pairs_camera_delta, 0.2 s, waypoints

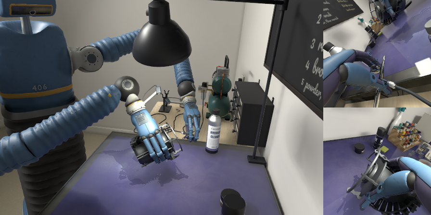R 0 141 756, 36 79 49, 27 42 -87, 70, tips 14 -3 144, 23 86 142, 6 79 142, -11 88 138. L 126 131 988, 1 100 6, -17 -6 98, 59, tips 15 -10 146, 25 -82 142, 5 -86 142, -9 -36 57. Camera 510, 1 -93 -37

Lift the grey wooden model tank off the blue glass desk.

R: position x=-6 y=-15 z=+3 rotation rx=+2.0 ry=+1.4 rz=-4.6 grip=-15 thumb thumb_x=+1 thumb_y=+19 thumb_z=+3 index index_x=-1 index_y=-17 index_z=-2 middle middle_x=+0 middle_y=-4 middle_z=-1 ring ring_x=+0 ring_y=-6 ring_z=-1 | L: position x=-2 y=-45 z=-7 rotation rx=-3.4 ry=-0.5 rz=+4.0 grip=-15 thumb thumb_x=+2 thumb_y=-38 thumb_z=-2 index index_x=-4 index_y=+26 index_z=-6 middle middle_x=+1 middle_y=+28 middle_z=-8 ring ring_x=+0 ring_y=+1 ring_z=+1
